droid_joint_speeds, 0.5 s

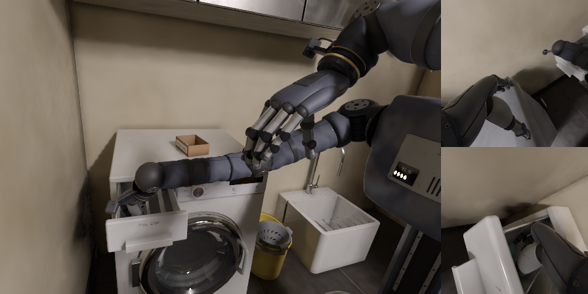R joints 60 14 -34 39 -1 -85 60, 704 -350 759, -18 -11 -98, 59 -81 -2, 18, tips 15 24 124, 15 70 126, 7 44 65, -10 40 58, -21 40 53. L joints 114 17 -81 104 79 -97 85, 482 -17 1101, 0 0 -100, -100 0 0, 96, tips 15 12 123, 21 -106 124, 4 -106 125, -13 -107 122, -28 -104 102. Torso joints 608. Camera 704 274 1230, -35 -87 -34, -94 34 9

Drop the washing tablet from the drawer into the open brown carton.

[0.17, 0.10, -0.02, 0.30, 0.10, -0.38, -0.14, 0.97, 0.000, 0.000, 0.000, 0.000, 0.000, 0.000, 0.000, 0.002, -0.003, -0.001, 0.002, -0.002, -0.001, 0.003, -0.003, 0.00, 0.00, 0.00, 0.00, 0.00, 0.00, 0.00, 0.00, 0.000, 0.000, 0.000, 0.000, 0.000, 0.000, 0.000, 0.000, 0.000, 0.000, 0.000, 0.000, 0.000, 0.000, 0.000, -0.001]
